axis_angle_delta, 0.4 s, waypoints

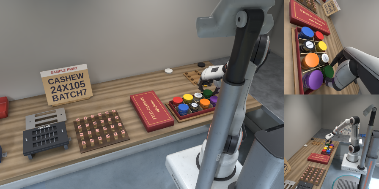R 487 -233 73, 17 -20 -97, 76 65 0, 30, tips 21 31 177, 22 104 178, 9 62 97, -14 59 86, -31 56 79. Camera -435 537 914, 74 -29 -61, -35 -93 1

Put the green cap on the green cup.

position: 0.3 0.1 0.9; rotation: 0.02 0.16 -0.99 0.2; gripper: 3.6; thumb: 0.0 -0.4 0.0; index: 0.0 0.4 0.0; middle: 0.0 0.0 0.0; ring: 0.0 0.0 0.0; little: 0.1 0.0 0.1
